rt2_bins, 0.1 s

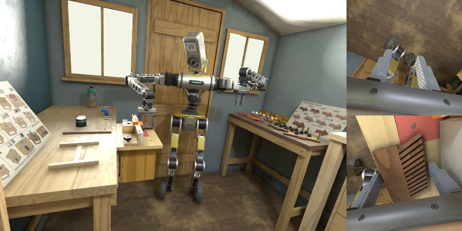R 375 -339 893, 0 0 -100, 30 -95 0, 82. L 337 270 1092, 1 0 -100, 51 -86 1, 42. Base. Camera 1449 -204 1251, -97 3 -25, 1 100 10

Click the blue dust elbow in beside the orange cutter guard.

0 128 129 137 128 127 127 66 128 128 128 128 128 128 158 128 128 128
